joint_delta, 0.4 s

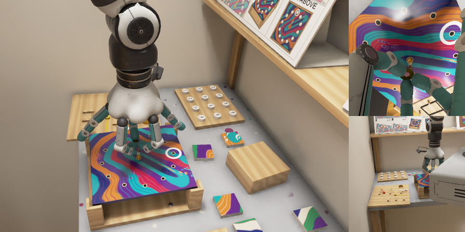R joints 45 27 127 1 26 100, 349 -288 102, 0 1 -100, -83 -56 -1, 13, tips 0 -15 132, 103 -34 137, 9 12 132, -9 12 132, -105 -34 136. Torso joints 787. Base. Camera -54 -497 510, 77 25 -59, 35 -94 5

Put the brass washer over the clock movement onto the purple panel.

R505505496491498500497t500501499i504499496m499499499r501499499l500500500 B500500500
